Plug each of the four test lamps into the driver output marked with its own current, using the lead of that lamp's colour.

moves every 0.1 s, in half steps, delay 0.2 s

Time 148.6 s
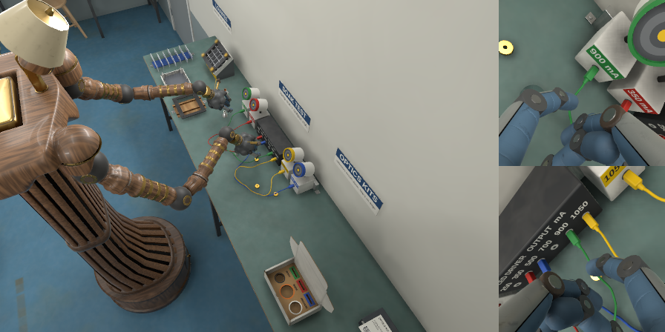C553 R495885569554580526427560466000t500519649i520500679m500476609r480500679e409841458 L454885657554580526572440534000t500481649i520500679m500524608r480500679e312830622

R464476480t500505495 L461476482t500496496
R482488489t500505496 L480488489t500496496
R493496494 Lt500495495
Rt500505496 Lt500494492
Rt500504496
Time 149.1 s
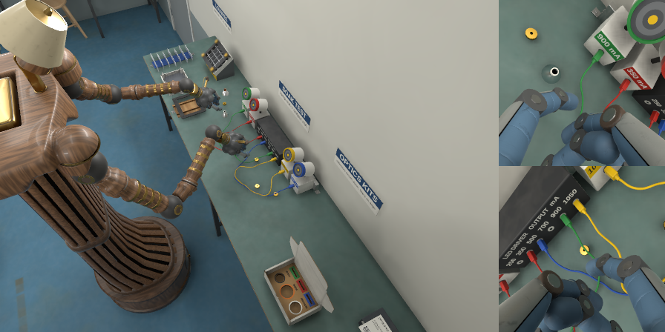C553 R486879564553581526427559466000t500519650i520500679m500476608r480500679e403845455 L445879653554580526573440534000t500481651i520500679m500524609r480500679e303828624

Rt500505495
Rt500505493 Lt500495494
Rt500506492
Lt500495495
Rt500505494 Lt500495496
hold
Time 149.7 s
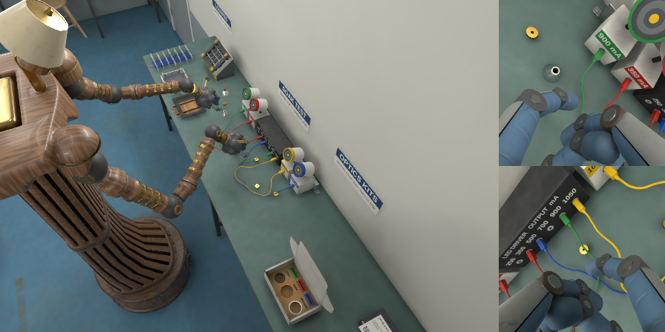C553 R486879564553581525427559465000t500519649i520500679m500476608r480500679e403845455 L445879653553580526573441534000t500481651i520500679m500524608r480500679e303828624

Rt500505495 Lt500496496
Rt500505496 Lt500496496
hold
Rt500504496 Lt500494492
Rt500504496
Rt500505495
Rt500506493 Lt500495494
Rt500506492
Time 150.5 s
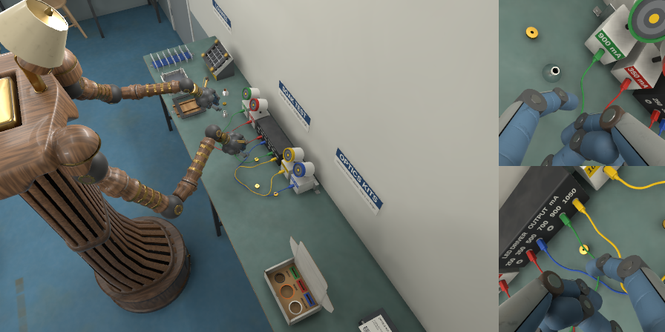C553 R486879564553581525427559465000t500518651i520500679m500476609r480500679e404845455 L445879653553580526573441534000t500481649i520500679m500524609r480500679e303828624

Lt500495495
Lt500495496
hold
Rt500505495 Lt500496496
Lt500496496
Rt500504496 Lt500495495
Rt500504496 Lt500494492
Rt500504497
Rt500505496
Rt500506493 Lt500495494
Rt500506492
Lt500495495
Lt500495496
hold
Lt500496496
Rt500504496 Lt500496496
done
